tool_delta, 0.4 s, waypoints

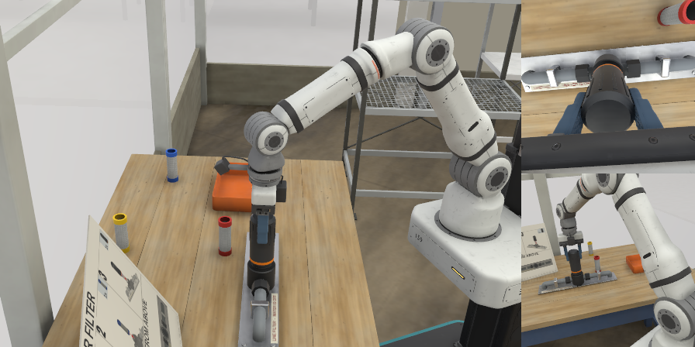R 23 724 1070, 0 100 1, 3 -1 100, 52. Camera 1676, 1 48 88, 100 -3 0

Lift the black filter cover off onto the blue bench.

R491498411500500478490
